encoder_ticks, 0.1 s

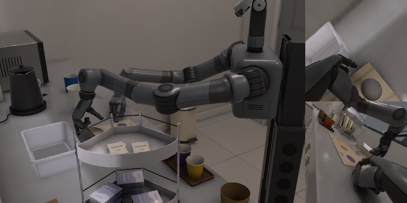R joints 48 28 -28 69 97 -72 -64, 646 -40 -15, 3 38 -92, 5 92 38, 0, tips 36 77 94, 30 110 120, 6 40 64, -13 38 59. L joints 75 33 -60 57 65 -90 75, 716 158 51, -32 -26 -91, -70 -58 41, 69, tips 17 12 122, 29 -103 124, 6 -44 75, -13 -40 67. Torso joints 626. Base. Camera 239 1341 688, 16 -91 -39, -99 -16 -2
2594,2368,1735,2829,3154,1234,1318,0,36,77,94,30,110,120,6,40,64,-13,38,59,2905,2426,1368,2696,2792,1022,2899,69,17,12,122,29,-103,124,6,-44,75,-13,-40,67,626,0,0,2048

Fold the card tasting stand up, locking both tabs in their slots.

2599,2365,1720,2819,3137,1235,1321,0,36,78,94,28,93,126,6,41,64,-13,38,60,2878,2442,1372,2764,2784,1011,2941,64,17,8,124,29,-100,125,6,-44,75,-13,-40,67,625,0,0,2048
